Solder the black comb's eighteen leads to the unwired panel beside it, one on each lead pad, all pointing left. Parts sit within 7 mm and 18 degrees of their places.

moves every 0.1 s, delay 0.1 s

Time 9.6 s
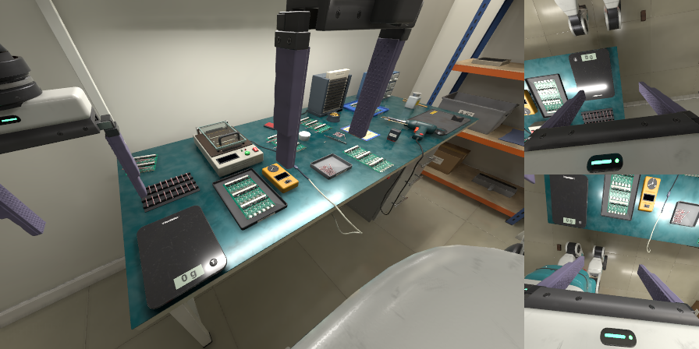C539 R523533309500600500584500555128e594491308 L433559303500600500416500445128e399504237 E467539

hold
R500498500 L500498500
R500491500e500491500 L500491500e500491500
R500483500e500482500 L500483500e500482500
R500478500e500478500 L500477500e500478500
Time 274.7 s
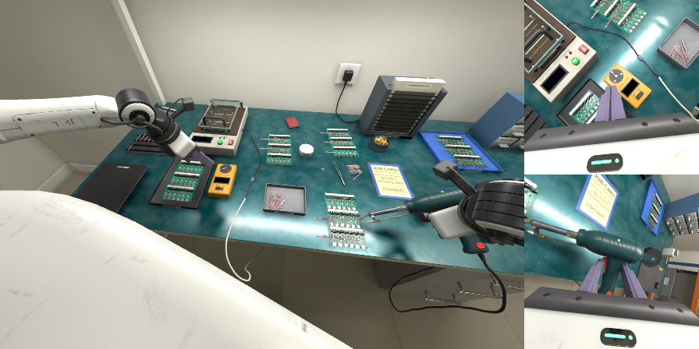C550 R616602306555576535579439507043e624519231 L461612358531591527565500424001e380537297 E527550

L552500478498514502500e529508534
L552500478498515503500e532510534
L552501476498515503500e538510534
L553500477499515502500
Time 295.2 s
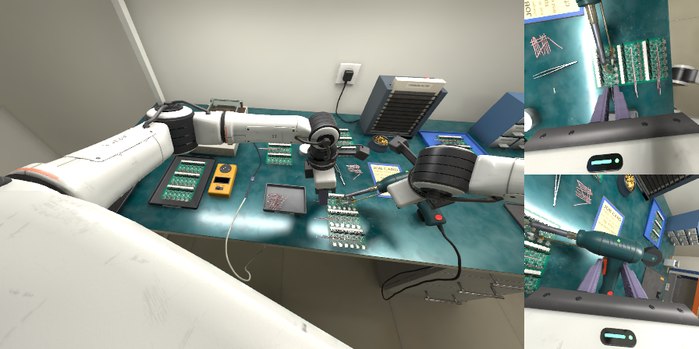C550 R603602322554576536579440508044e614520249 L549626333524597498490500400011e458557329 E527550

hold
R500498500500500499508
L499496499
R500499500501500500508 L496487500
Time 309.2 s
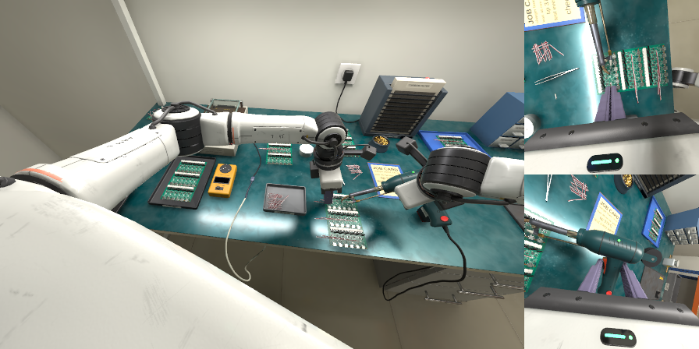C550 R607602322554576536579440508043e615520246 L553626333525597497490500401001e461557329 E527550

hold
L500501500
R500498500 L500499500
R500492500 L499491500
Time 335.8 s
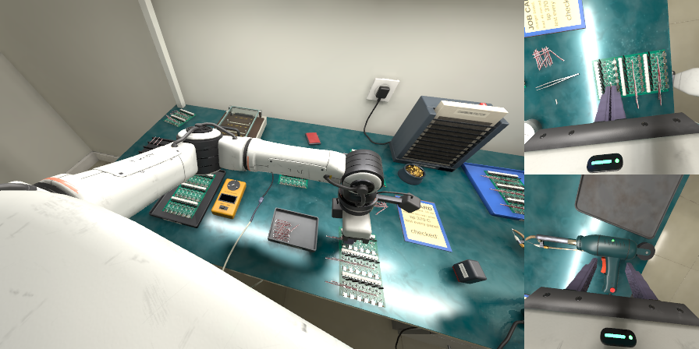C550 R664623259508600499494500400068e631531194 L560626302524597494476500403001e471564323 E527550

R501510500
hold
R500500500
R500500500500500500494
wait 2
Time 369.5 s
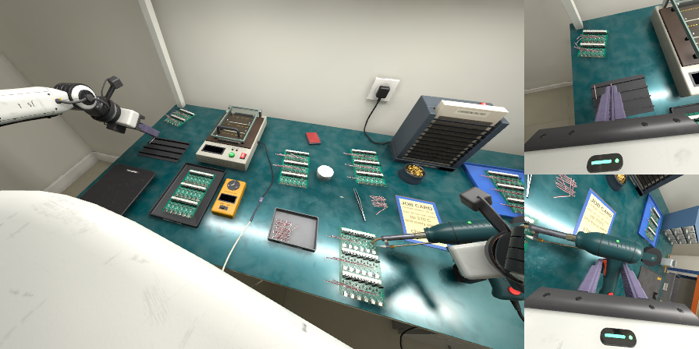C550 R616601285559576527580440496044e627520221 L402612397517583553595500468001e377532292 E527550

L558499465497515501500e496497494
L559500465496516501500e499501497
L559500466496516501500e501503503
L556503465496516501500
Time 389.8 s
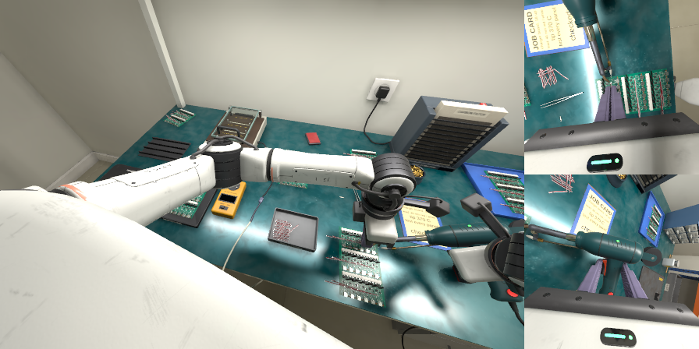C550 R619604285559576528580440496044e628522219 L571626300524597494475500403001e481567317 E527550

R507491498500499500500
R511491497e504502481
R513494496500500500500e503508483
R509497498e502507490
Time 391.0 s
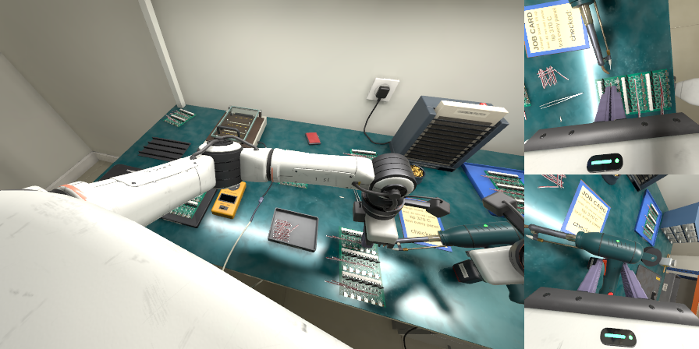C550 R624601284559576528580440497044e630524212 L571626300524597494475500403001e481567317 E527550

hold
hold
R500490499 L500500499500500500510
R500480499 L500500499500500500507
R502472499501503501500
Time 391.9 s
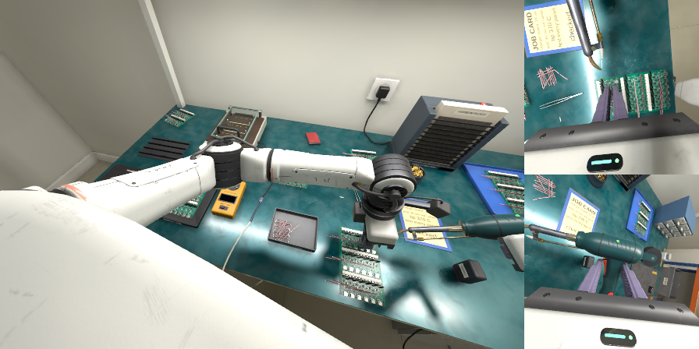C550 R626588282558578524582443488044e630520206 L571626299524597494475500403007e482567317 E527550

R519495488503516507500 L495482501
R519498488503516506500 L488474503
R518500489504516506500 L482469505
R517502489504516506500 L478466506
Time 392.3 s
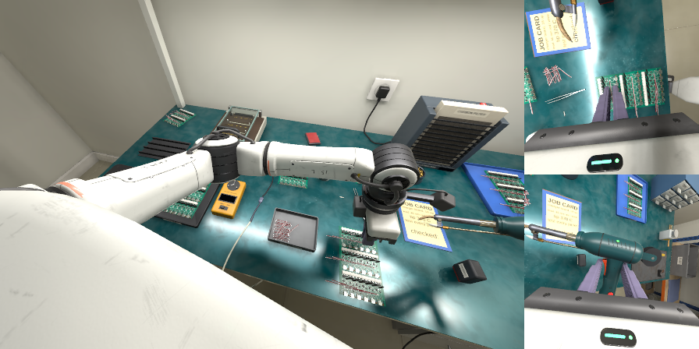C550 R634586277553583514581454465044e630521200 L569619300524597494475500403007e479565319 E527550

R517502489504516506500 L474467507500500501500
R516503490504516507500 L472469507
R516503490504516507500 L471470507500500501540
R516504490503516506500 L472471507500500501540
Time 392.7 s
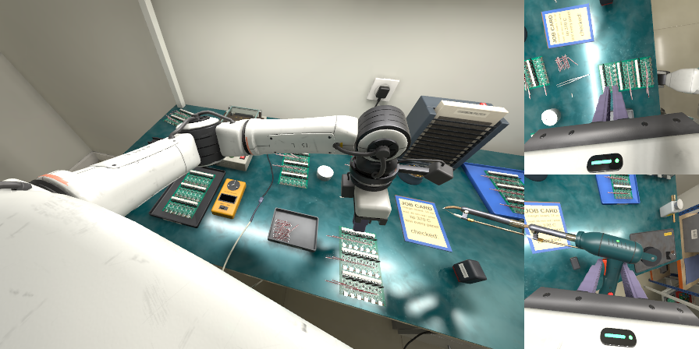C550 R642587272547588507574465443044e630523195 L558605303524597494475501403007e471559325 E527550

R515504490503516506500e499499495 L473473507499500501540
R515504490504516507500 L479479506499500501540
R515504491504516507500 L485486503500500501537
R515505491504516506500 L493493501
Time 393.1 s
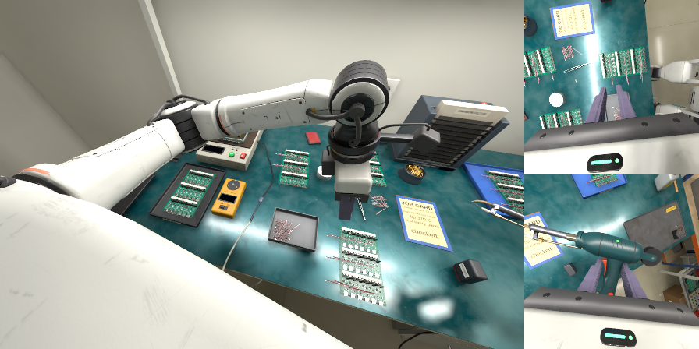C550 R649589268538593501561476424044e630524192 L547593306524597494476500403034e463554329 E527550

R516506491504516506500 L498498501
R516506490504515507500
R515507490503515507500
R515508491503516506500
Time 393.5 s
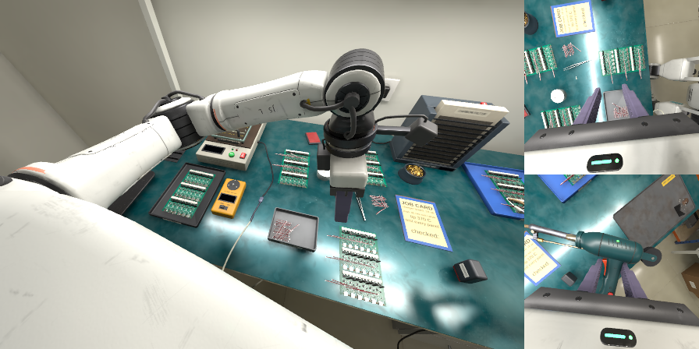C550 R656592264527596498543486411044e630526190 L545591306523597494475500403050e462553329 E527550

R515510492504516506500
R513513493504516506500
R510517494504516506500
R505518497503513506500
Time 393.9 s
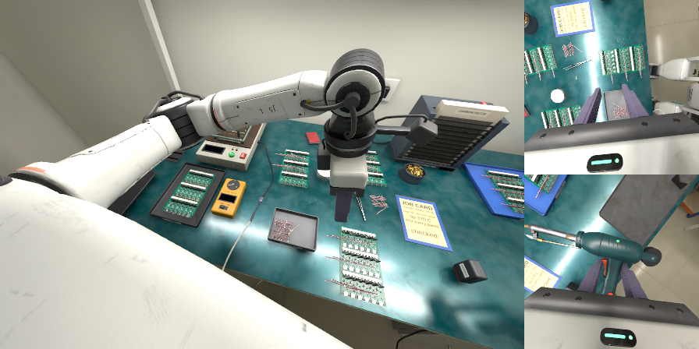C550 R662597260516599498520495402044e630527189 L545591306523597494475500403050e462553330 E527550

R501516499502510504500
R499509500501506502500
hold
hold
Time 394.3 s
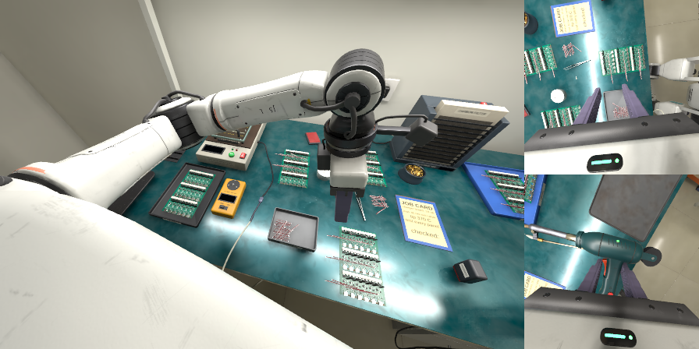C550 R663604259509600499505499400044e630529190 L545591306523597494475500403050e462553329 E527550

hold
hold
hold
hold
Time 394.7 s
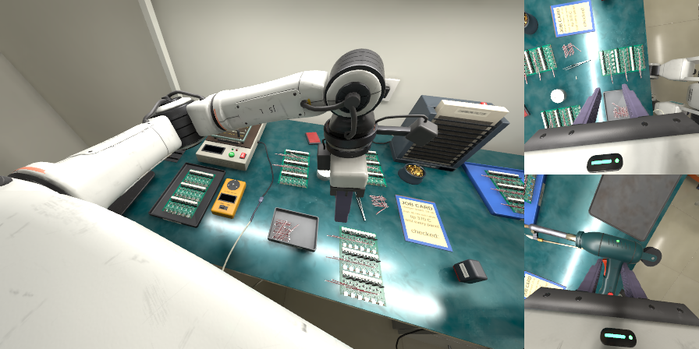C550 R663604259509600499505499400044e630529190 L545591306523597494475500403050e462553329 E527550

hold
hold
R500507501
R500516501
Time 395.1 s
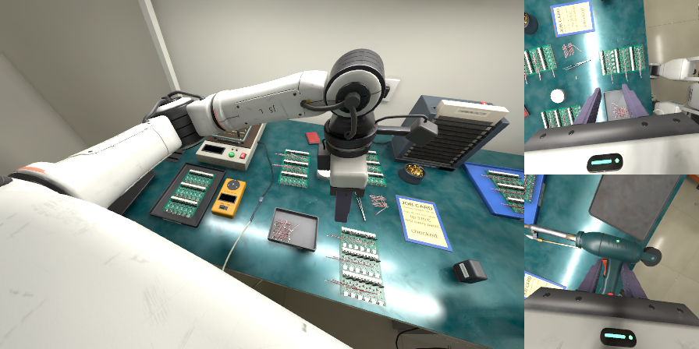C550 R663604259509600499505499400044e630529190 L545591306523597494475500403050e462553329 E527550

R500525500
R500532500501501500500e501503505
R500534500
R500531500
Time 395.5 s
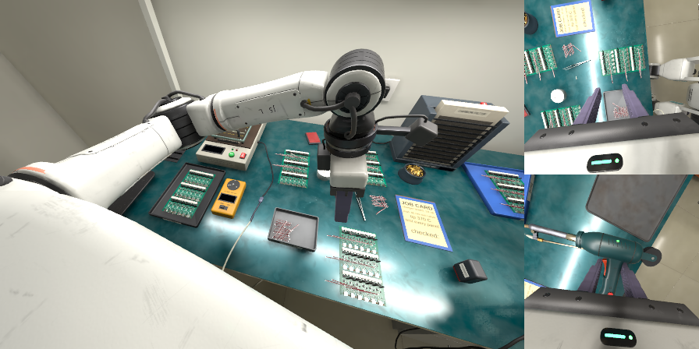C550 R663615259509600499504499400044e630531192 L545591306523597494475500403050e462553330 E527550

R499523500500500500500
R500515500
R500507500
hold
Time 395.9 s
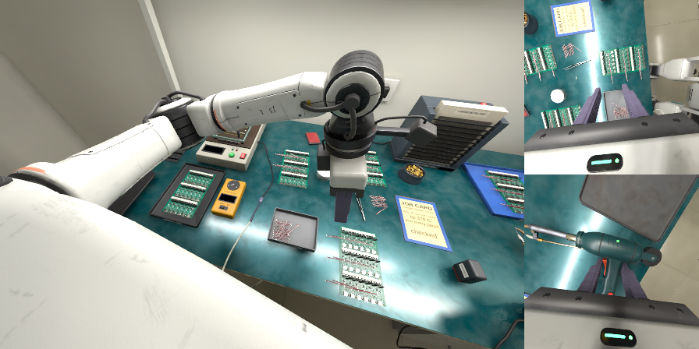C550 R663626259508600500504499400044e631533194 L545591306523597494475500403050e462554329 E527550

hold
hold
hold
R500499500500500500528
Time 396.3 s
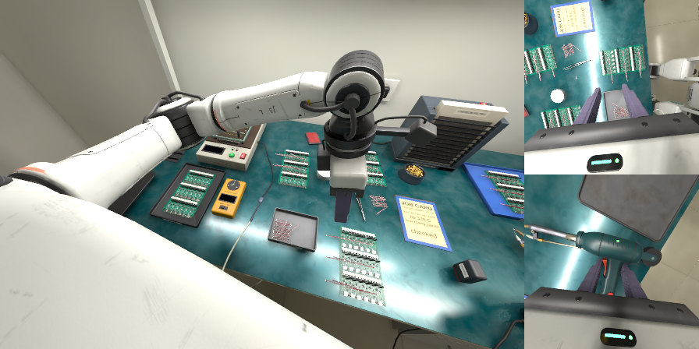C550 R663627259508600500504499400044e631533194 L545591306523597494475500403050e462554329 E527550

hold
hold
hold
hold
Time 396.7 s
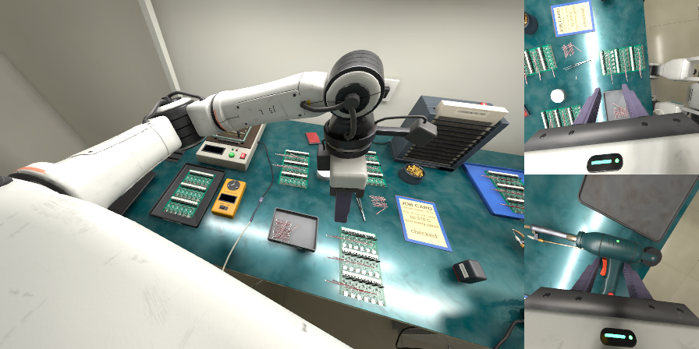C550 R663627259508600500504499400067e631533195 L545591306523597494475500403050e462554329 E527550

R500501500
hold
hold
hold
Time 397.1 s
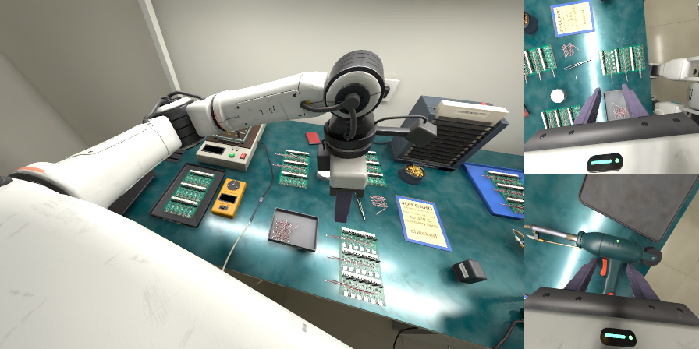C550 R663627259508600500504499400072e631533195 L545591306523597494475500403050e462554329 E527550

hold
hold
hold
R500495500
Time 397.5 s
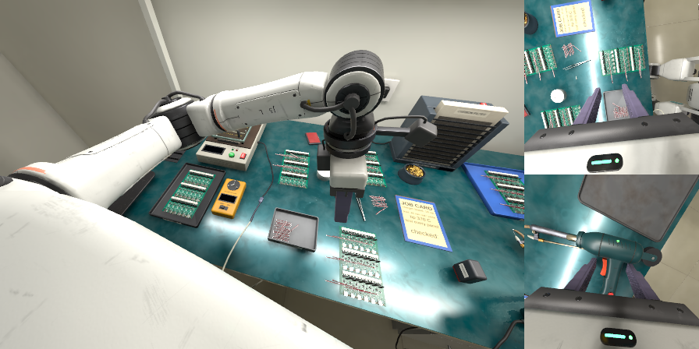C550 R663627259508600500504499400072e631533195 L545591306523597494475500403050e462554329 E527550

R499487500
R498475500
R498463500
R499455500
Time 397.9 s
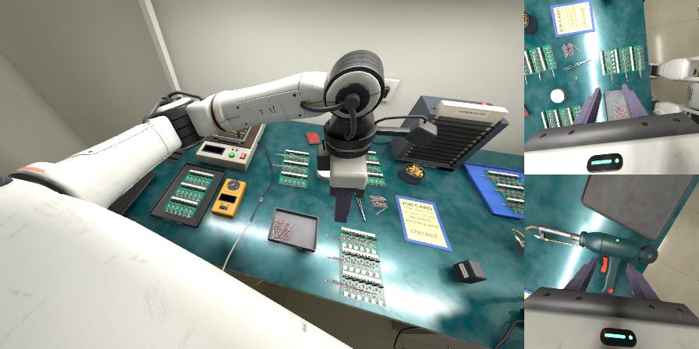C550 R663621259509600500504499400072e631532193 L545591306523597494475500403050e462554329 E527550

R501453500
R502459500
R502471500
R501483500
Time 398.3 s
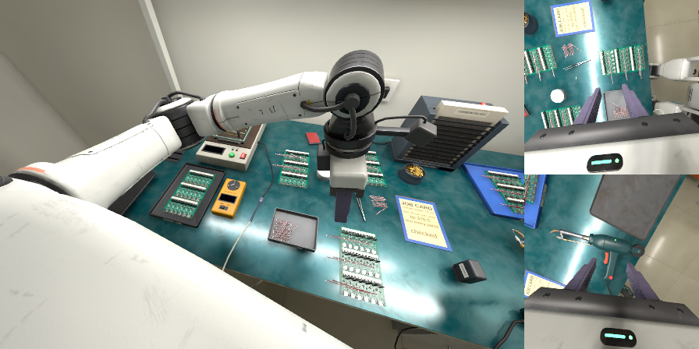C550 R663601259509600500504500400072e630529190 L545591306523597494475500403050e462554330 E527550

R500492500
hold
hold
hold
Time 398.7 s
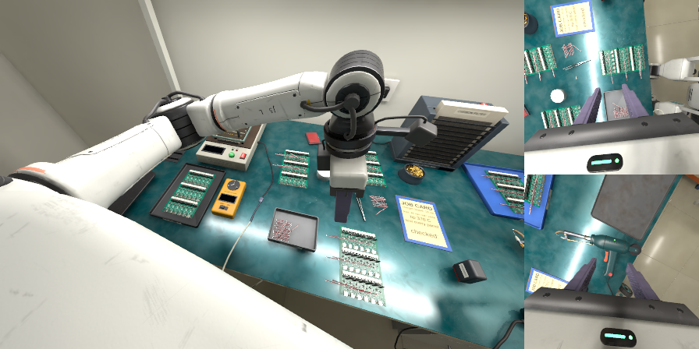C550 R663597259508600500504499400072e630528190 L545591306523597494475500403050e462554329 E527550

hold
B496500500
B485500500
B470500500
B456500499
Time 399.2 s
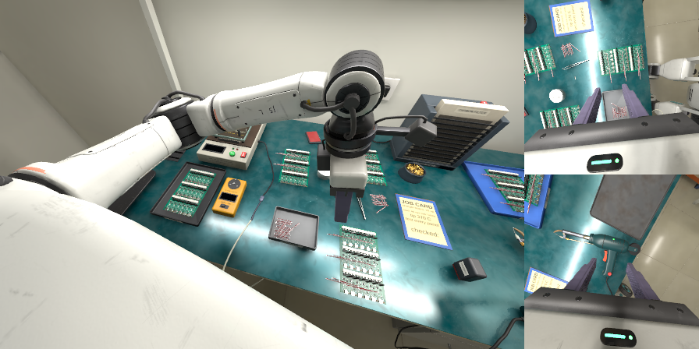C550 R663597259508600499504499400072e630528189 L545592306523597494475500403050e462553329 E527550

B450500499
B451500499
B460500500
B474500500
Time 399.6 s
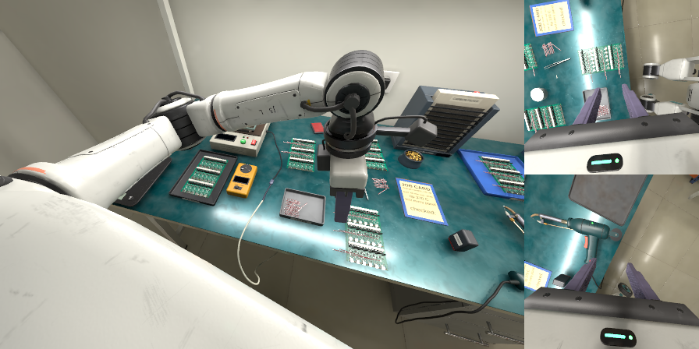C550 R663597259508600500504499400072e630528190 L545591306523597494475500403050e462554330 E527550

B490500500
hold
hold
hold
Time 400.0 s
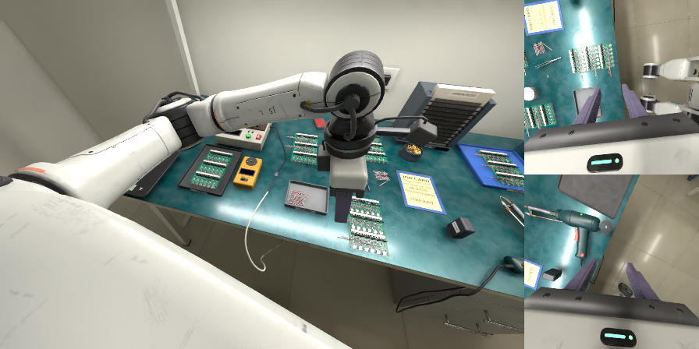C550 R663597259509600500504500400072e630528190 L545591306523597495475500403050e462554329 E527550

hold
hold
hold
hold
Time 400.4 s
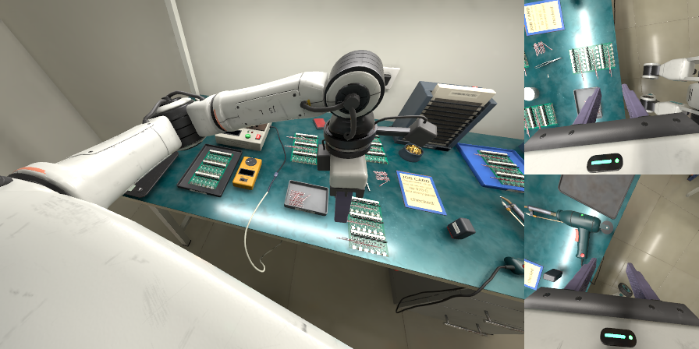C550 R663597259508600500504499400072e630528190 L545591306523597494475500403050e462554329 E527550

hold
hold
hold
hold
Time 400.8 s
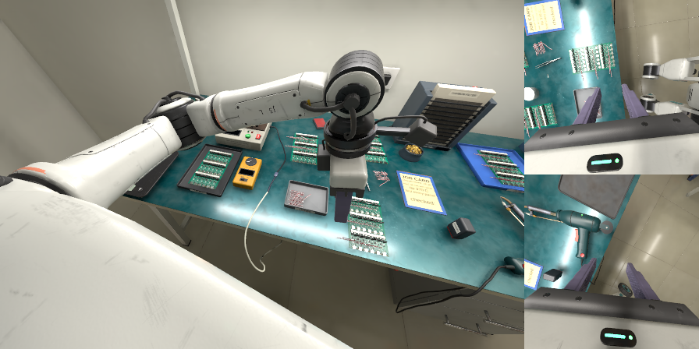C550 R663597259508600500504499400072e630528190 L545591306523597494475500403050e462554329 E527550

hold
hold
hold
hold
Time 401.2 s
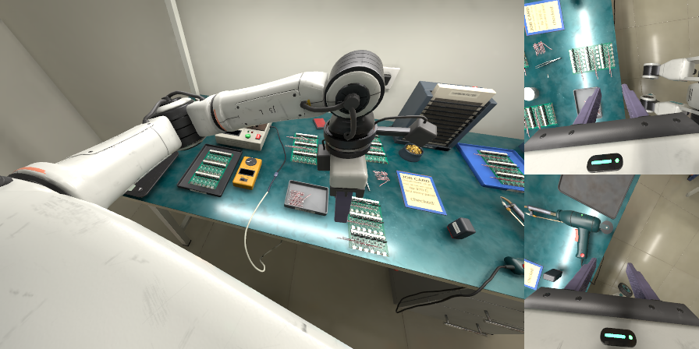C550 R663597259508600500504499400072e630528190 L545591306523597494475500403050e462554329 E527550

done
